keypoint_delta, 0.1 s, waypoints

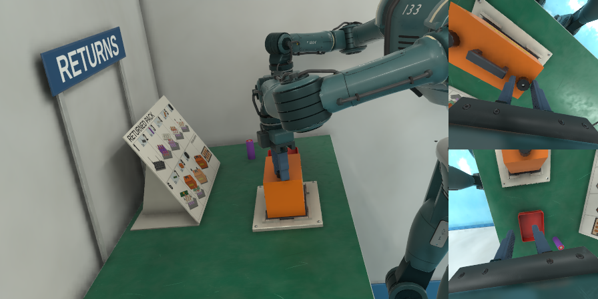R 125 403 1359, 0 100 0, -100 0 0, 37. L 70 463 1073, 0 100 1, 25 0 -97, 33. Base. Camera 593, -5 34 94, 99 15 0

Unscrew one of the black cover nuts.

R500500500 L500500500452500512548499489 B501501500
